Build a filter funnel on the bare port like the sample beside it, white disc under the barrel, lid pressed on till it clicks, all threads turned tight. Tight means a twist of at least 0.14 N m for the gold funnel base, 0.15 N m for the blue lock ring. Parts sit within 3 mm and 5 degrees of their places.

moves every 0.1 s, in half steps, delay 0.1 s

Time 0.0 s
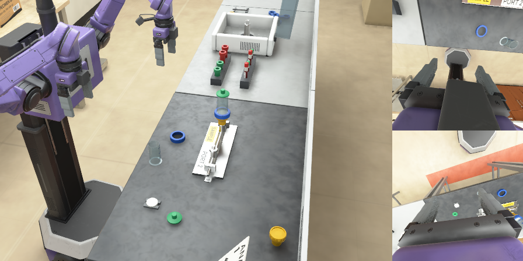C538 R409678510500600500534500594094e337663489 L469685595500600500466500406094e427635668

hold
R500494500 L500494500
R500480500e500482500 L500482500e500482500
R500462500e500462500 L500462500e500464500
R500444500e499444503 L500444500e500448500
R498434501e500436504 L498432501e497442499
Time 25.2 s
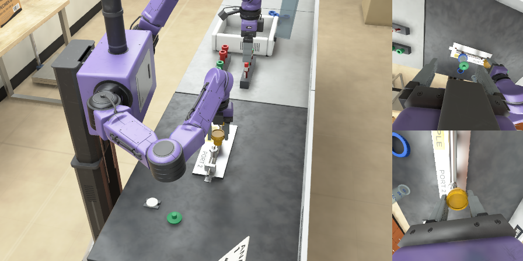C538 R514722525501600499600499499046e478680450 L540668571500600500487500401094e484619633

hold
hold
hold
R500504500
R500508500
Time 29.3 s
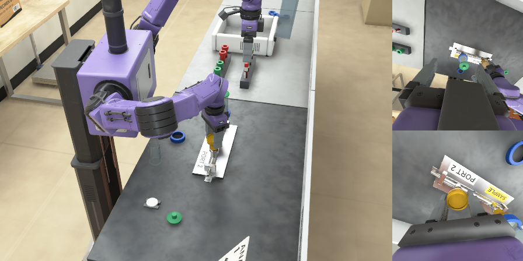C538 R511728526501600500465500594046e473648455 L541669571500600500487500401094e484618633

R497500499500654500500e488446532
R497500499500654500500
R497500499500652500500e484444541
R497500499500652500500
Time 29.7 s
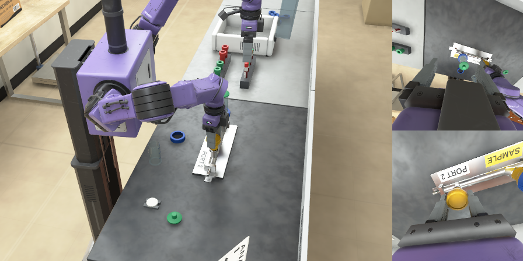C538 R511728526501600500546500589046e472639460 L540668571500600500487500401094e484618633

R498500501500652500500
R498500501500640500500e475424578
R498500501500622500500e470418597
R500500500499584498500
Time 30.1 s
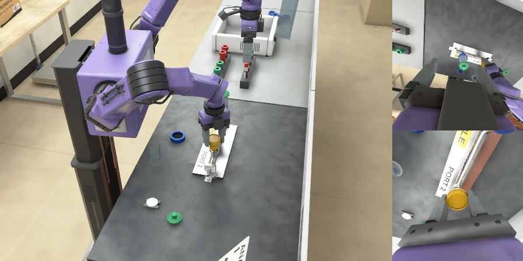C538 R511728526500600500596500528046e469629469 L540668571500600500487500401094e484618633

R500500500497548499500
hold
hold
hold
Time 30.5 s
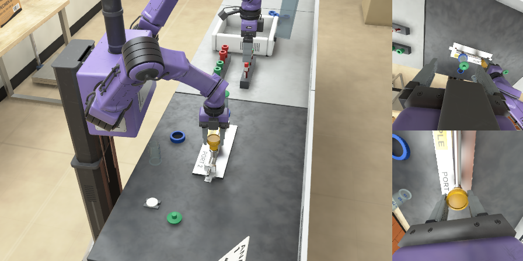C538 R511728526500600500600500492046e466622478 L540668571500600500487500401094e484618633

hold
R500500500500500500515
hold
hold
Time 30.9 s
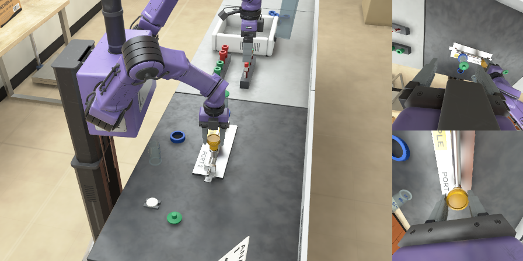C538 R511728526500600500600500491060e466621479 L540668571500600500487500401094e484618633

R500500500
R500500500500496500500
R500500500500474500500
R500500500500446500500
R500500500500408500500e512532456
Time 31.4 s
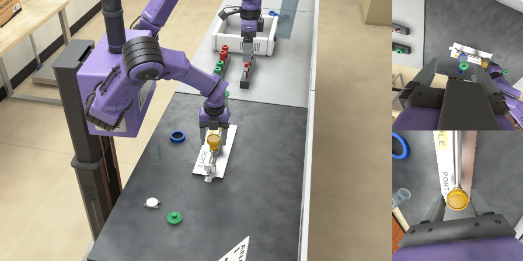C538 R511729526500600500600500498061e466622478 L540668571500600500487500401094e484618633

R500500500500380500500
R500500500500360500500e521556435
R500500500500352500500
R500500500500348500500e522564437
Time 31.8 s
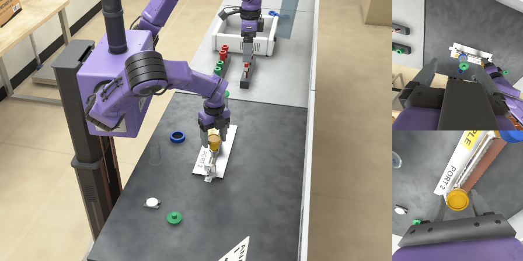C538 R511728526500600500582500557061e468627471 L540668571500600500487500401094e484618633

R500500500500348500500
R500500500500348500500e517564449
R500500500500348500500
R500500500501346502500e515562462
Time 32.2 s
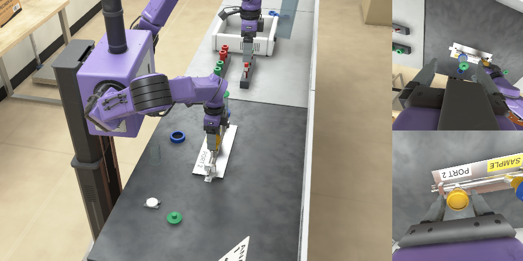C538 R511728526501600500513500599061e471637462 L540668571500600500487500401094e484618633

R500500500500346500500
R500500500500346500500e513556470
R500500500500348500500
R500500500500348500500e512554477
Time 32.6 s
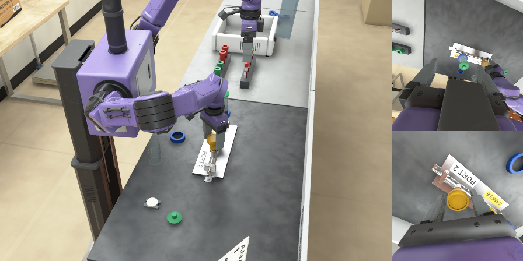C538 R511728526500600501436500576061e473646456 L540668571500600500487500401094e484618633

R500500500500348500500
R500500500500346500500e509550483
R500500500500346500500
R500500500500346500500e509550488
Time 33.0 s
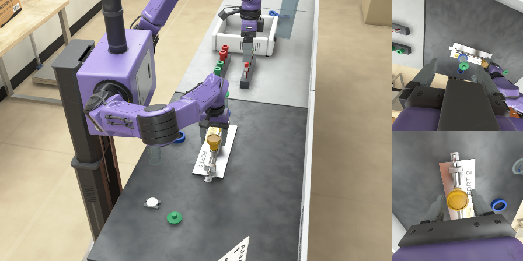C538 R511728526500600500400500504061e475654453 L540669571500600500487500401094e484618633

R500500500500348500500
R500500500500348500500
R500500500500346500500e507544492
R500500500500346500500
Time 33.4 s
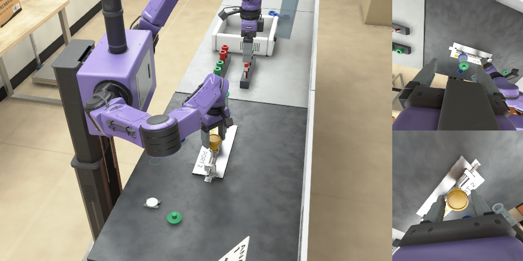C538 R511728526500600500429500429061e476661451 L540668571500600500487500401094e484618633

R500500500500346500500
R500500500500346500500e506546494
R500500500500346500500
R500500500501348502500
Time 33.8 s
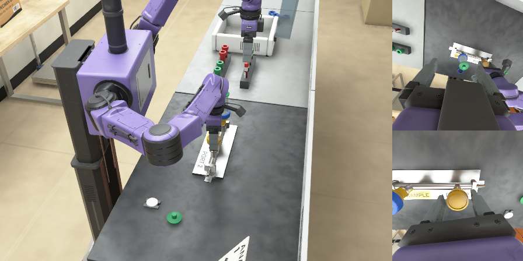C538 R511728526500600499505499400061e477667450 L540668571500600500487500401094e484618633

R500500500501348502500e502542496
R500500500500348500500
R500500500500350500500
R500500500500366500500e502538499
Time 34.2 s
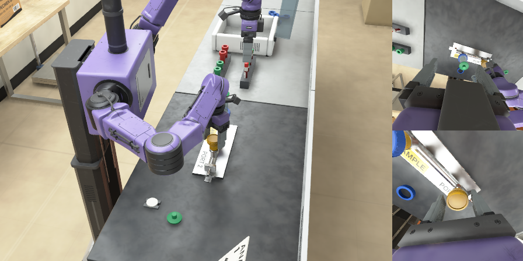C538 R511728526500600499577499436061e477674450 L540669571500600500487500401094e484618633

R500500500500390500500
R501500502500428500500
R501500502500460500500
hold
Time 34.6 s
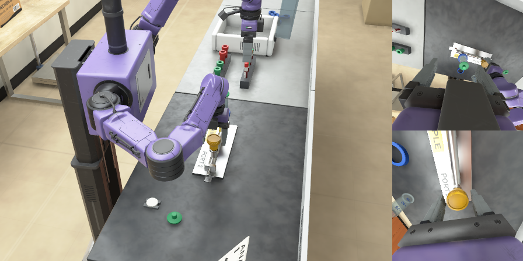C538 R511728526501600499599499487061e478679450 L540668571500600500487500401094e484618633

hold
hold
hold
R500500500500500500482
hold
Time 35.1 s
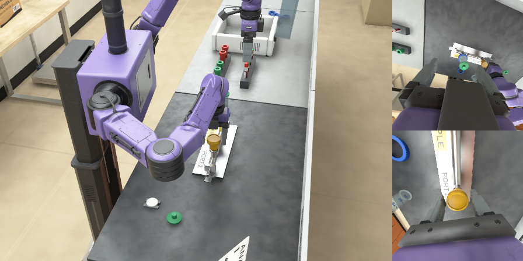C538 R511728526500600499600499492061e478679450 L540668571500600500487500401094e484618633

hold
R500500500
R500500500500506500500
R500500500500526500495
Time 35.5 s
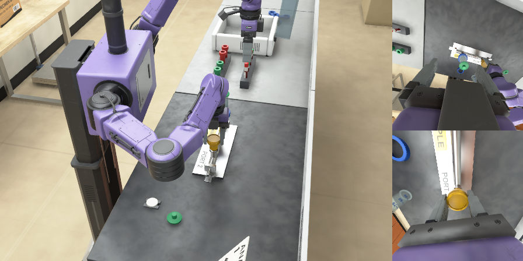C538 R511728526500600499600500492046e478679450 L540668571500600500487500401094e484618633

R500500500500556500500
R500500500500592500500e499480498
R500500500500620500500 Le501498502
R500500500500640500500
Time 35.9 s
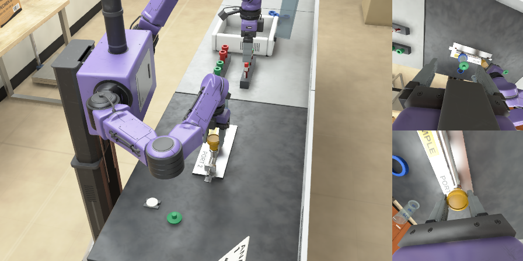C538 R511728526500600499592500461046e478677450 L540668571500600500487500401094e484618633

R500500500500648500500
R500500500500652500500
R500500500500654500500e495456503
R500500500500654500500
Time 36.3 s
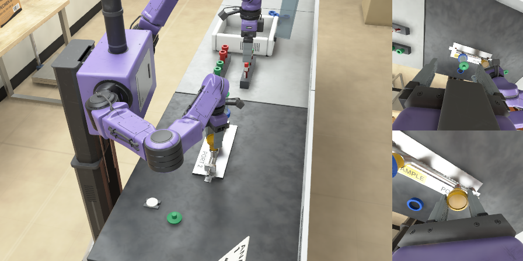C538 R511728526500600500537500407046e477671450 L540668571500600500487500401094e484618633

R500500500500654500500e496464505
R498500501498654501500
R498500501498654501500
R498500501498654501500e495458507
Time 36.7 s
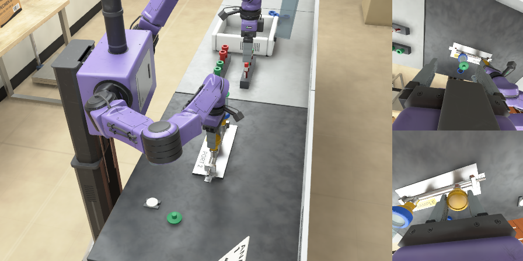C538 R511729526500600500456500410046e476665450 L540668571500600500487500401094e484618633

R498500501498654501500
R498500501498654501500e494460510
R500500500498652501500
R500500500498652501500e494458515
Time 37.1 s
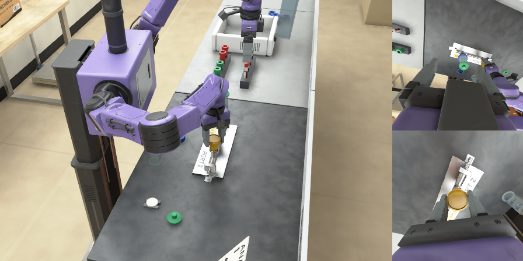C538 R511729526500600501404500472046e475658452 L540668571500600500487500401094e484618633

R500500500498654501500
R501500502500654500500
R501500502500654500500e491450521
R501500502500654500500
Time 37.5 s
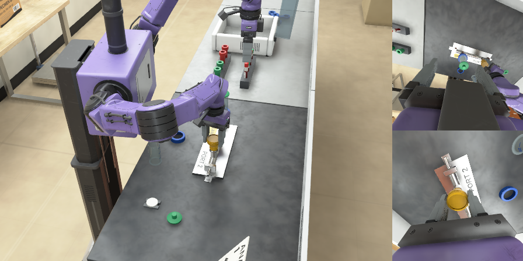C538 R511729526500600501415500552046e474651454 L540668571500600500487500401094e484618633

R501500502500654500500e490452527
R501500502500654500500
R500500500500654500500e486448533
R500500500500654500500
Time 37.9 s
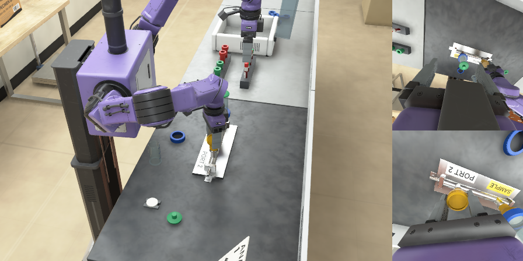C538 R511729526500600500481500598046e473643458 L540668571500600500487500401094e484618633

R502500499500654500500e485444543
R502500499500654500500
R502500499500654500500e484442553
R502500499500654500500
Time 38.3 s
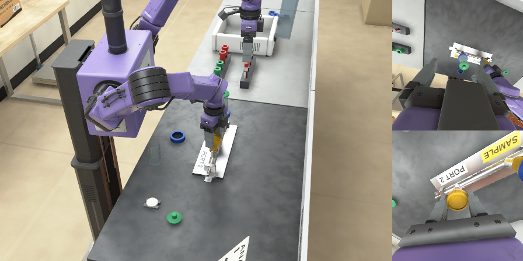C538 R511729526500600500560499580046e470634465 L540668571500600500487500401094e484618633

R502500499500650500500e481444564
R502500499500632500500
R502500499497610499500e484462553
R502500499497572499500
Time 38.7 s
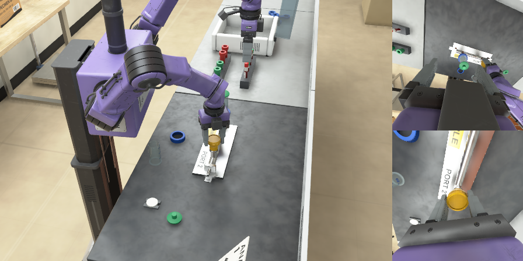C538 R511729526500600501599500515046e467625474 L540668571500600500487500401094e484618633

hold
R501500497500516500500
hold
hold
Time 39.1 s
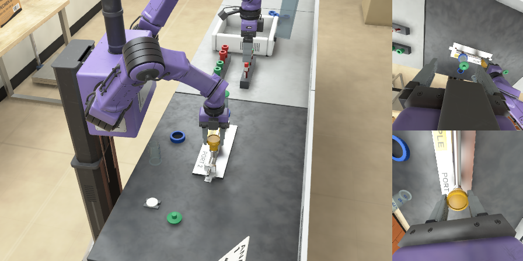C538 R511729526500600500600500491046e466622478 L540668571500600500487500401094e484618633

hold
R502500499500500500515
hold
R500500500
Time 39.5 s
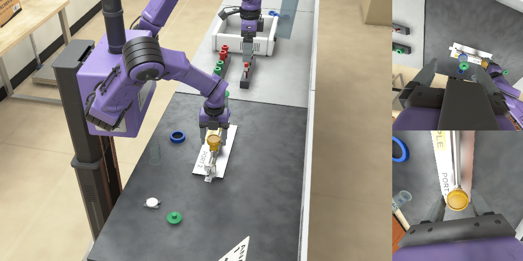C538 R511729526500600500600500491061e466622478 L540668571500600500487500401094e484618633

hold
R498498501500484500500
R498498501500460500500
R500500500500426500500
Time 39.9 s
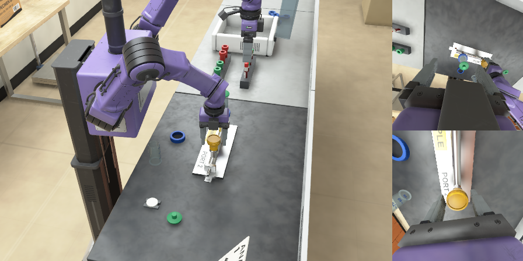C538 R511729526500600500600500494061e466622478 L540668571500600500487500401094e484618633

R500502500500392500500e519540448
R500502500500368500500
R500500500500356500500e522560433
R500500500500350500500
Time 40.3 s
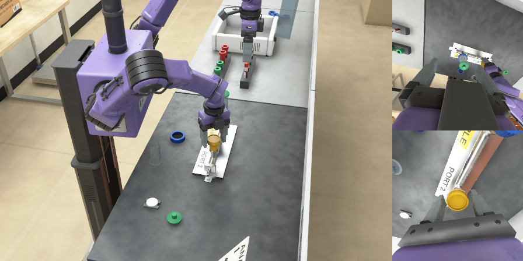C538 R511729526500600500587500549061e468627472 L540668571500600500487500401094e484618633

R500500500500348500500e518564442
R500500500500348500500
R500500500500348500500e516562454
R502500499500348500500
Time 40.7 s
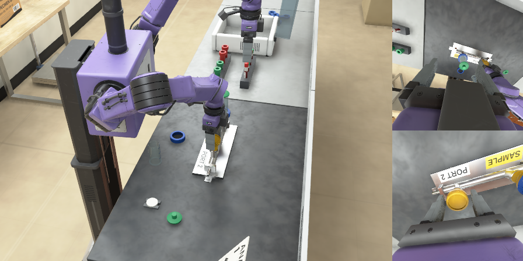C538 R511729526500600500523500597061e471636463 L540668571500600500487500401094e484618633

R502500499500346500500e513560463
R500500500500346500500
R500500500500346500500e512556473
R499500498500348500500
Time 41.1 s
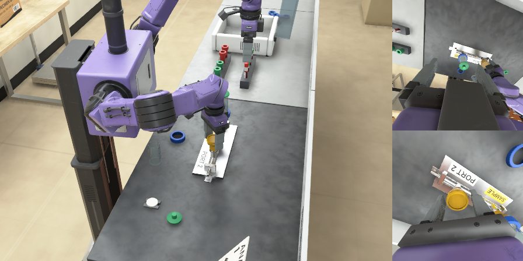C538 R511729526500600501444500583061e473645457 L540668571500600500487500401094e484618633

R499500498500348500500e509550479
R500500500500348500500
R500500500500346500500e510550485
R500500500500346500500
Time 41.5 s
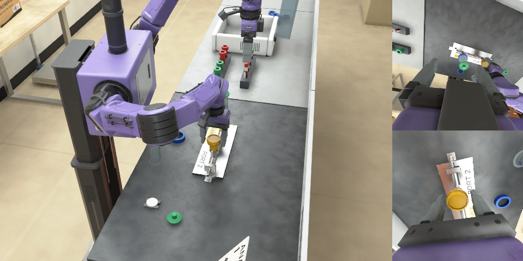C538 R511729526500600500401500515061e475653453 L540668571500600500487500401094e484618633

R500500500500346500500e509550488
R500500500500346500500
R500500500500346500500
R500500500500346500500e505540493
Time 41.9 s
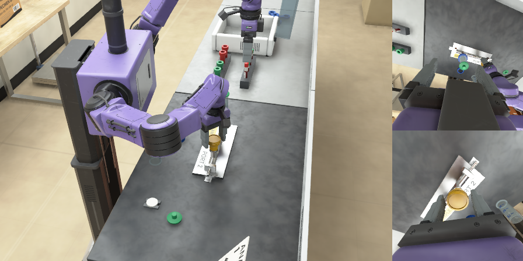C538 R511729526499600500423500437061e476660451 L540668571500600500487500401094e484618633

R500500500500348500500
R500500500500348500500e505546493
R500500500500348500500
R500500500500346500500
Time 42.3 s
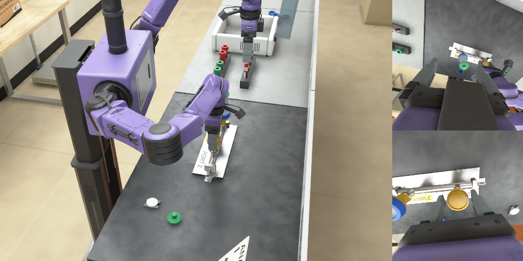C538 R511729526500600499494499400061e477666450 L540668571500600500487500401094e484619633

R500502500500346500500e502542496
R500500500501346502500
R500500500501346502500e502550496
R500500500500358500500
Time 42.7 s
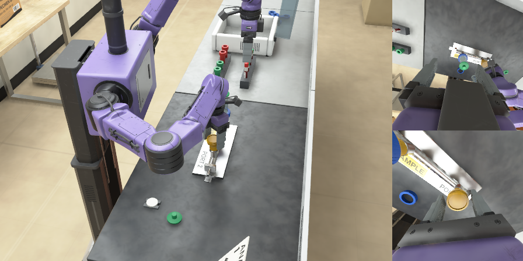C538 R511729526500600499570500428061e477673450 L540669571500600500487500401094e484619633

R500500500500376500500
R498502501500410500500
R500500500500446500500
R500500500500474500500
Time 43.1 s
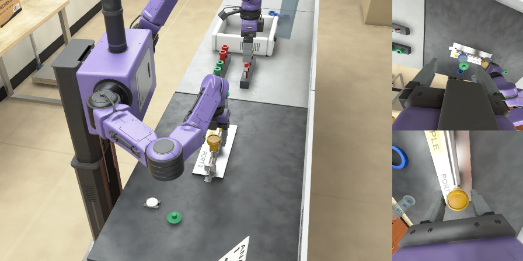C538 R511729526500600499599500484061e478679450 L540668571500600500487500401094e484618634

hold
hold
hold
hold
R500500500500500500482
